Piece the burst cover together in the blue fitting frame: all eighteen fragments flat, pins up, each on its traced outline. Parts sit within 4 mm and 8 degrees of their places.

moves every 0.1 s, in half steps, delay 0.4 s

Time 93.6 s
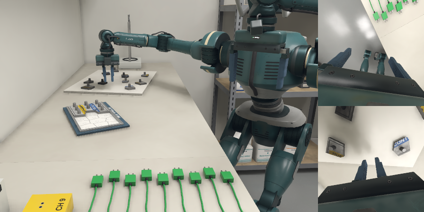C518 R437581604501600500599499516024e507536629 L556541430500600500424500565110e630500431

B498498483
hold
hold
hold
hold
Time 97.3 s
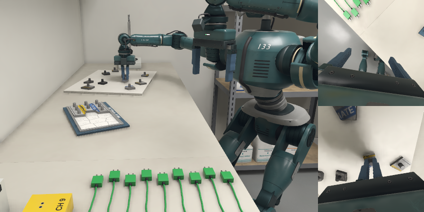C518 R452588640501600500600499497011e525537651 L535541447500600500438500579110e608500434

R489482437500472500500
R486484414500462500500
R483490395500454500500
R482496380500448500500
R481500376500446500500
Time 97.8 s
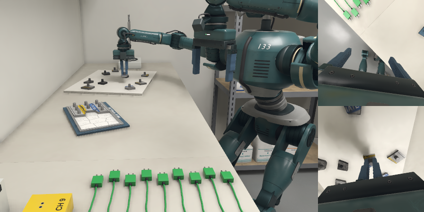C518 R451580634501600500600499505011e524537650 L536541447500600500438500579110e608500434

R481500376500444500500
R482500374500444500500
R482500374498446500500e441510432
R481500376498446500500e444504426
R480500373500444502500
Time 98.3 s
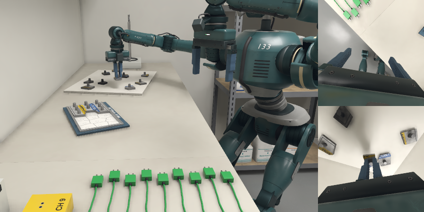C518 R446578604501600501587499549011e511539641 L536541447500600500438500579110e608500434

R482500374500444502500
R481500376500446500500
R481500378500446500500
R481500376500446500500
R481500378500446502500
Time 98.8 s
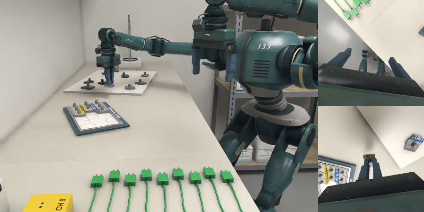C518 R441578569501600500550499587011e495542621 L535541447500600500438500579110e608500434

R483502378498446501500
R483508387498448501500
R484514399500454502500
R487518420500464502500
R490518442500474500500
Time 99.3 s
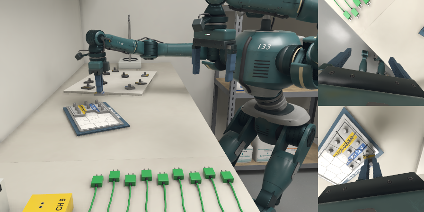C518 R437578539501600501506499600011e486541592 L535541447500600500438500579110e608500434

R492514465500484500500
R495510480500490502500
R496518491
R499524498
R500518500
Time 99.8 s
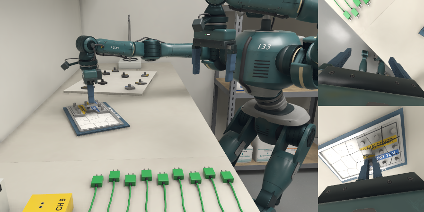C518 R433582513502600501466500594011e489538563 L535541447500600500438500579110e608500434

hold
hold
hold
R500502500
R500506500500500498500
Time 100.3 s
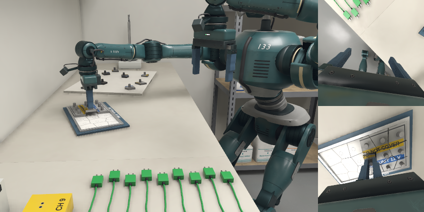C518 R433587512501600500463500593011e490539559 L535541447500600500438500579110e608500434

R500508500
R502510499
R500510500
R498510501
R500508502
R500508502
hold
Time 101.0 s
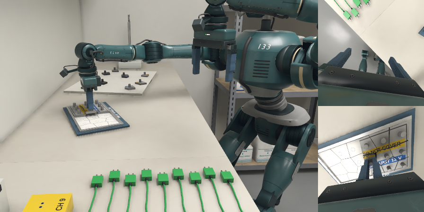C518 R433588512501600501463500593011e490540559 L536541447500600500438500579110e608500434

R500502500
hold
hold
R500502500500500500513
hold
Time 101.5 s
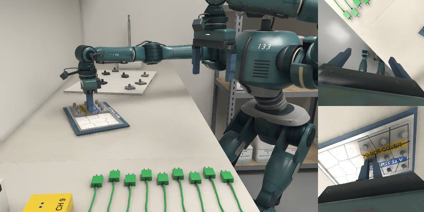C518 R433590512501600501463500593011e490541559 L535541447500600500438500579110e608500434

hold
hold
hold
hold
R500490500
R500480500
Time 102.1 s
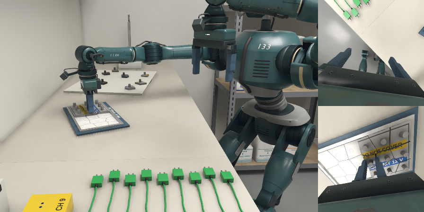C518 R433591512501600501463500593024e490541559 L536541447500600500438500579110e608500434

R500472500
R501468502
R504468516500506500500
R510470533500512500500
R517472558500520500500
R524474578500528500500
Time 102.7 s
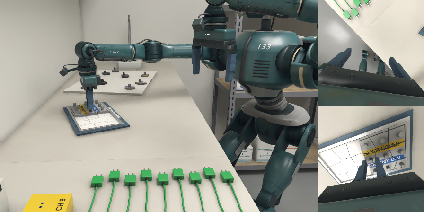C518 R433586512501600501463500593024e490540559 L535541447500600500438500579110e608500434

R530484596500534500500
R535496610500538500500
R536500614499540498500
R535500616499542498500
R536502614500542498500
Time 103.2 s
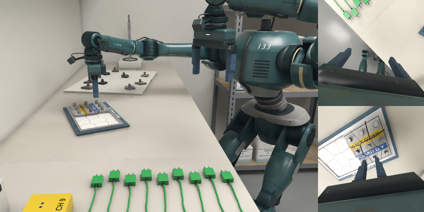C518 R437578526500600500480500598024e486539577 L535541447500600500438500579110e608500434

R536502614500540498500
R535502616500540498500
R535500616500542498500
R536500614500542500500
R536502612500540500500
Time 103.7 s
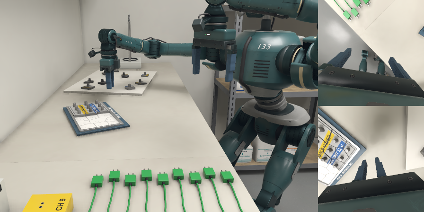C518 R446578557500600500518500598024e490543610 L535541447500600500438500579110e608500434

R532506605500536498500
R528510594500534498500
R523512574502526499500
R517512556502520500500
R510508535500512500500
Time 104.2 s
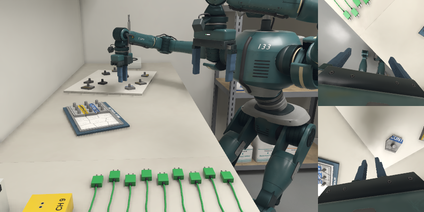C518 R456578588500600500553500585024e506541637 L536541447500600500438500579110e608500434

R507504520500506500500
R504502509
hold
hold
R499514498500500498500
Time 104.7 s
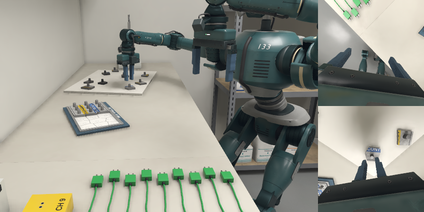C518 R461581603500600501568500573024e520537648 L536541447500600500438500579110e608500434

R499528498
R498532500
R500530500
R502524500
R500514500
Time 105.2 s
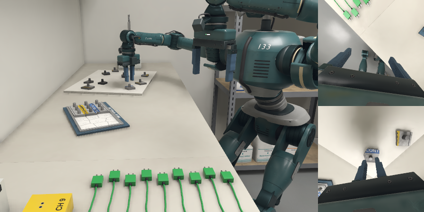C518 R461583604501600501569499572024e520537648 L536541447500600500438500579110e608500434

R500506500500502500500
hold
hold
R500500500500500500476
hold
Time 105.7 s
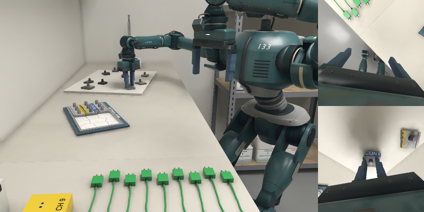C518 R461589604501600501569499572024e521537649 L536541447500600500438500579110e608500434

hold
hold
hold
hold
R500488500
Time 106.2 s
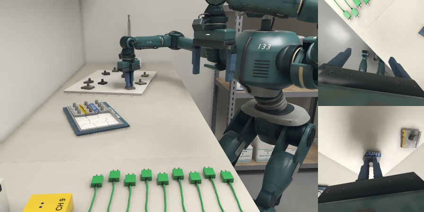C518 R461589604501600501570499572012e521537648 L535541447500600500438500579110e608500434

R500476500
R500466500
R499464498500498500500
R498470483500492500500
R497478464500484500500
R493480438500472500500
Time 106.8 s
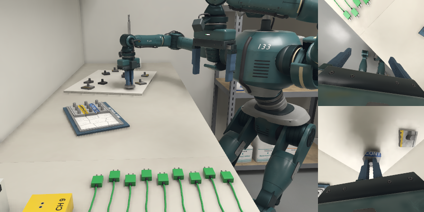C518 R461586604501600501570499572011e520537648 L535541447500600500438500579110e608500434

R487482419500464500500
R484488399500456500500
R483496385500448500500e431516429
R485500379500446500500e433512422
R485500379498446500500e439510415
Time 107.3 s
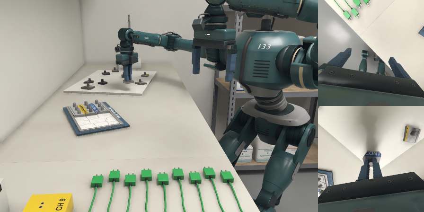C518 R460579594501600501557499582011e515538645 L536541447500600500438500579110e608500434

R484500381500446502500e445510408
R484500381500446502500e452508404
R483500378500446500500e458500397
R483500378498446500500e466496395
R482500380498446501500e475496393
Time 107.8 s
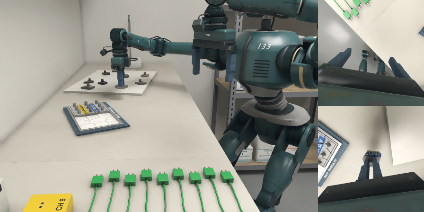C518 R455578563501600501512499599011e497542625 L535541447500600500438500579110e608500434

R483502385500446502500
R486508391500450502500
R487516404500456500500
R488518425500466500500
R492518442498474501500
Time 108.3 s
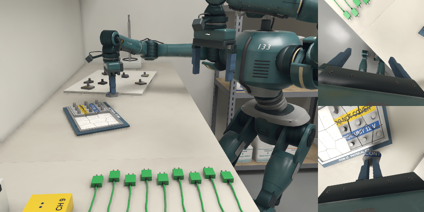C518 R451578534501600501467499594011e487543596 L535541447500600500438500579110e608500434

R494514466498484501500
R497512481500490500500
R498518491
R499524498
R500518502
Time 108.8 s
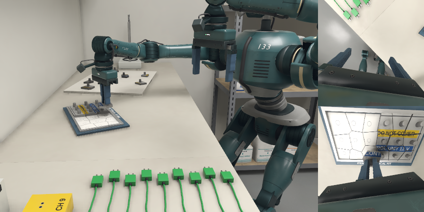C518 R448582509500600501433500574011e487541572 L535541447500600500438500579110e608500434

hold
R500500500
hold
R500500500
R500504500
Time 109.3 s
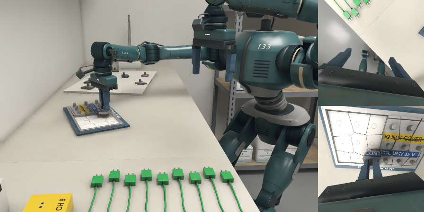C518 R448587507500600501431499572011e487543569 L535541447500600500438500579110e608500434

R500508500500500502500
R500510500
R500508500
R500508502
R501510504
R501508504
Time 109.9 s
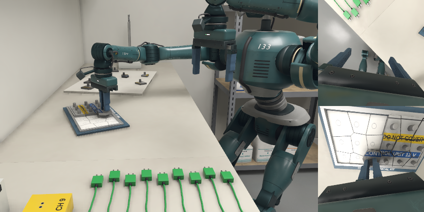C518 R448588507500600501431499572011e487544569 L535541447500600500438500579110e608500434

R500506500
hold
R500502500
hold
hold
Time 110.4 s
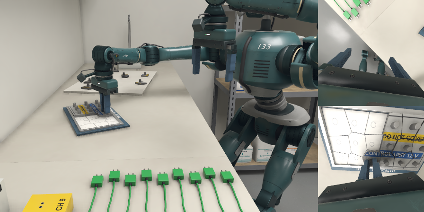C518 R448590508499600501431499572011e487545571 L535541447500600500438500579110e608500434

R500502500500500500513
hold
hold
hold
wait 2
R500490500
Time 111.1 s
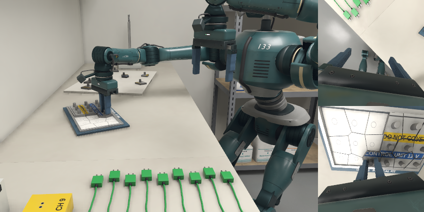C518 R448591508500600501431499572024e487545571 L535541447500600500438500579110e608500434

R500478500
R500472500
R501470502
R504468516498508500500
R506468532498518501500
R509468556497530505500
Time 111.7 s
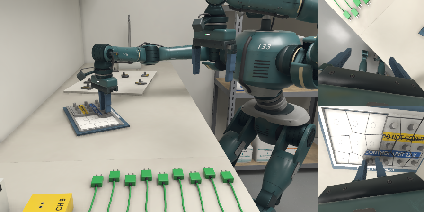C518 R448588508500600501431499572024e487544570 L536541447500600500438500579110e608500434

R514472576494540507500
R520484596494550507500
R521494608496558509500
R521500614498560510500
R523500615498560510500
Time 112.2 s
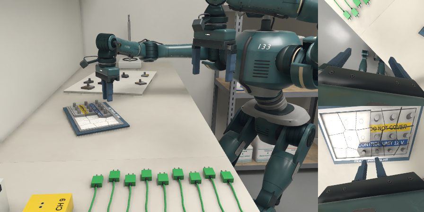C518 R450579517496600499444499583024e486542579 L535541447500600500438500579110e608500434

R522502617500562510500
R522502619500562510500
R522500619501562511500
R524500619504560509500
R524500619506560510500
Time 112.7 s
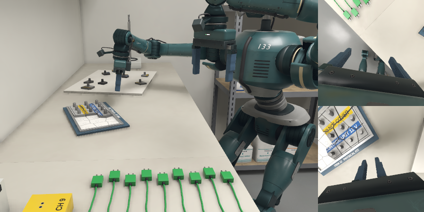C518 R455577546486599500495500600024e490543610 L535541447500600500438500579110e608500434

R524500619506562510500
R524500617506560508500
R526500618509560506500
R526500618511560507500
R528502618511560507500
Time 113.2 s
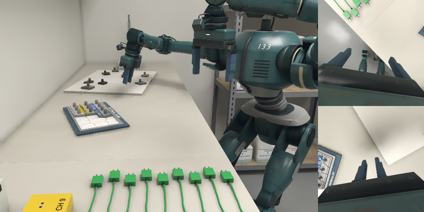C518 R462577579478597513550500586024e505541635 L535541447500600500438500579110e608500434

R526506610509556504500e557490535
R524508595510548502500e547494526
R519510575508540502500
R515510557506530501500
R509508537504518501500e519484507
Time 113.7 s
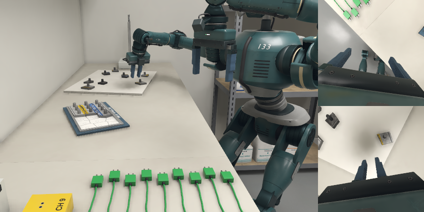C518 R469577611484594532589500546024e523536650 L536541447500600500438500579110e608500434

R505504520504510501500e510484502
R502500509
hold
R500500500
hold
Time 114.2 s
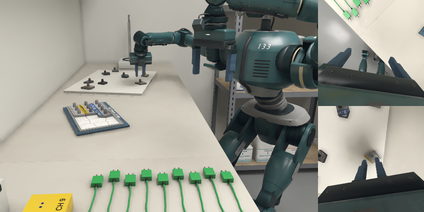C518 R473580627493591540598499518024e533533655 L536541447500600500438500579110e608500434

R500502500
R499514504
R498526510499500498500
R497532514
R499530514500500500500
R500522510
R499514506
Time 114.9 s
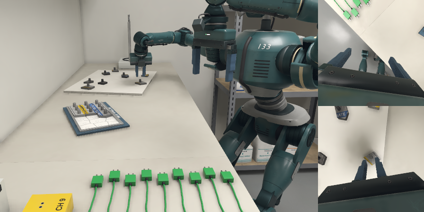C518 R473581628493591541598499518024e533532655 L536541447500600500438500579110e608500434

R499508504
hold
hold
R500500498500500500476
hold
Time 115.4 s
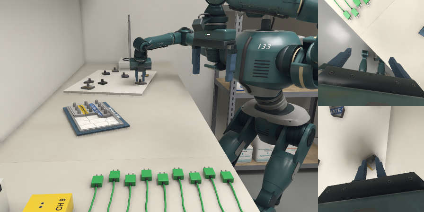C518 R472588631494591540598499517024e534532655 L536541447500600500438500579110e608500434

hold
hold
hold
hold
hold
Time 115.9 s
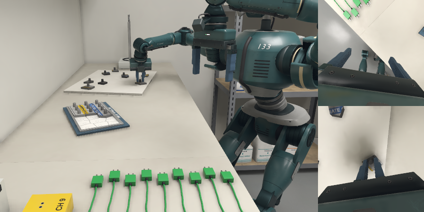C518 R473588631494591540598499517013e534531655 L535541447500600500438500579110e608500434

hold
R500488500
R500476500
R500466500
R499464498500498500500
R493470486500492500500
R487478470500482500500
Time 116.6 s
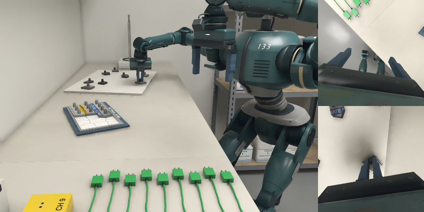C518 R473586631494591540598499517011e534531655 L535541447500600500438500579110e608500434

R478482447500466500500
R470484429500454500500
R464488411500444500500
R460496397500436500500
R457500392500434502500
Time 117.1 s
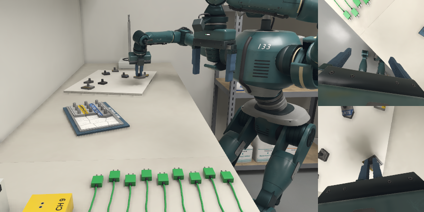C518 R471579626490591539596499527011e533532655 L535541447500600500438500579110e608500434

R459500393500434502500
R461500393500434500500
R459500391500434500500
R460500389500432502500
R462500389498432501500
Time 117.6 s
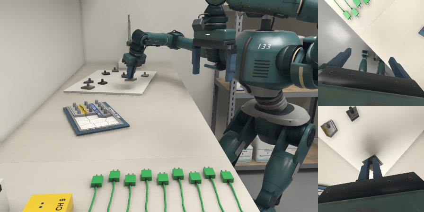C518 R461577603472591530571499570011e519536648 L535541447500600500438500579110e608500434

R463498390498432500500e455516450
R465498390500434500500e458512446
R464500388500434502500e459510442
R465502392500434502500e462514437
R465498390500432502500e462514429
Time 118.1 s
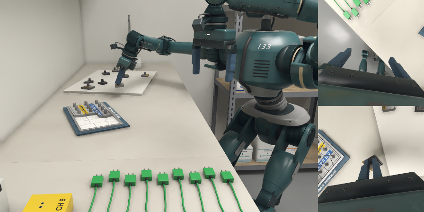C518 R450577571460591505510499600011e505543635 L535541447500600500438500579110e608500434

R469500391498434500500e465508425
R469500393498434500500e468510420
R468500395500434502500e472504415
R469502393500432502500e475502401
R470502396500434500500
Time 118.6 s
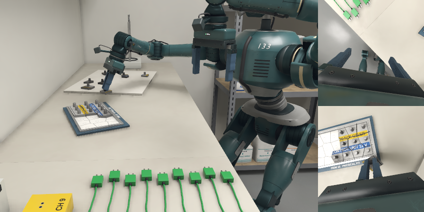C518 R440577540465591480449499586011e494546618 L535541447500600500438500579110e608499434

R474510405500438500500
R475516418500446500500
R479518435500458500500
R485516451500468502500
R491514471500480502500
